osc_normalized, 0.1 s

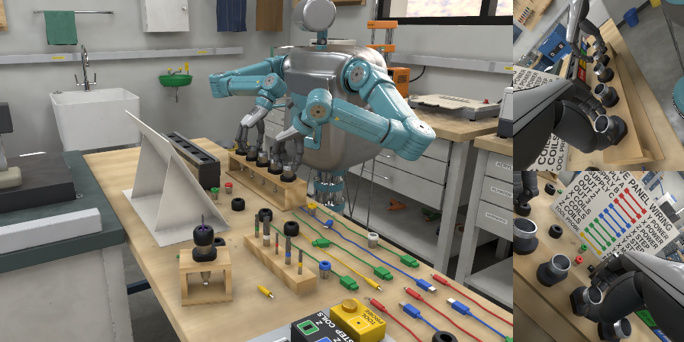R 397 61 123, 0 -1 -100, 100 9 0, 33, tips 15 23 124, 24 71 125, 6 71 125. L 397 286 123, -1 0 -100, -34 94 0, 30, tips 15 -25 124, 23 -70 125, 6 -70 124. Base. Camera 1049 1247 521, -46 -82 -34, -87 49 0

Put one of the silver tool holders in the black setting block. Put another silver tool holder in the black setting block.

[0.001, 0.003, -0.001, 0.007, 0.003, -0.007, 0.52, 0.000, 0.000, 0.000, 0.000, 0.000, 0.000, 0.000, 0.000, 0.000, 0.001, 0.000, -0.003, 0.000, 0.001, -0.007, 0.59, 0.000, 0.009, 0.001, 0.000, 0.000, 0.000, 0.000, 0.000, 0.000, 0.000, 0.000, 0.000]
